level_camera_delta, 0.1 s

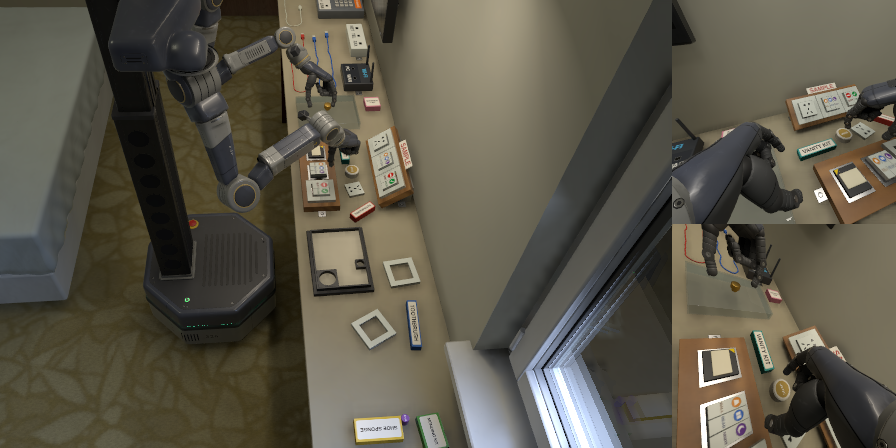R 81 1241 1307, -3 100 2, 64 0 77, 42, tips 15 7 125, 15 85 125, 6 44 74, -10 40 66, -21 39 60. L 20 1202 1516, 6 85 -53, -99 0 -11, 40, tips 15 -9 125, 15 -84 125, 6 -44 74, -10 -40 66, -21 -39 60. Base. Camera 1327, 4 77 64, 100 -6 0

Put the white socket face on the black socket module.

R512501487494516493499t500500500i500500500m500500501r500500500l500500500 L500500500500500500499t500500500i500500500m500500499r500500500l500500500
